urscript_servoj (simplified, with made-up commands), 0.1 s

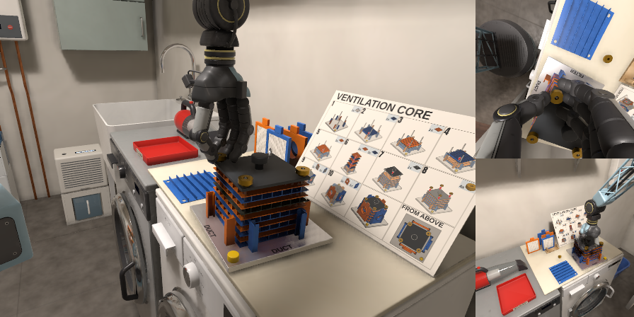R joints -9 16 -21 127 9 39 -18, 544 -85 178, 0 0 -100, 100 -1 0, 21, tips 0 -19 175, 30 13 176, 0 25 179, -30 14 176. Torso joints 530. Base. Camera 92 -519 402, 71 60 -36, 65 -76 3
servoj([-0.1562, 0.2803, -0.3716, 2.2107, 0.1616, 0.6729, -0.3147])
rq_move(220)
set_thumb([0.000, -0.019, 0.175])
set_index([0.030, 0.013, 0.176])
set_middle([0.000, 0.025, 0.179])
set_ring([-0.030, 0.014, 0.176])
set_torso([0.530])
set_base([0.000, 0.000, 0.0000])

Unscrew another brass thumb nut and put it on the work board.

servoj([-0.0783, 0.2750, -0.2862, 2.2084, 0.1242, 0.6704, -0.6647])
rq_move(245)
set_thumb([0.000, -0.010, 0.171])
set_middle([0.000, 0.012, 0.176])
set_ring([-0.030, 0.013, 0.176])
set_base([0.000, 0.000, 0.0005])
